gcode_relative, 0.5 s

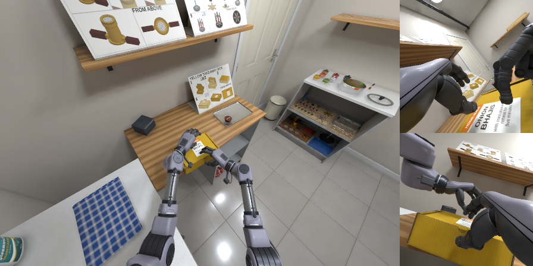R 619 -25 90, 31 73 -61, 60 34 72, 53, tips 15 13 124, 24 81 125, 5 81 125, -11 40 66, -27 37 60. L 721 20 137, 67 -37 -64, -56 32 -76, 47, tips 16 -16 125, 23 -77 125, 5 -78 125, -14 -79 122, -35 -79 110. Base. Head 0 50. Camera 237 0 766, 64 0 -77, 0 -100 0

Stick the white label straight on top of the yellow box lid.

T1 G91 G1 X8.2 Y5.2 Z-2.5 A0.0 B0.0 C0.0 S54.2
T2 G91 G1 X2.4 Y24.8 Z10.2 A0.0 B0.0 C-2.7 S47.1
T2 M100 (index) -0.1 -1.9 0.0
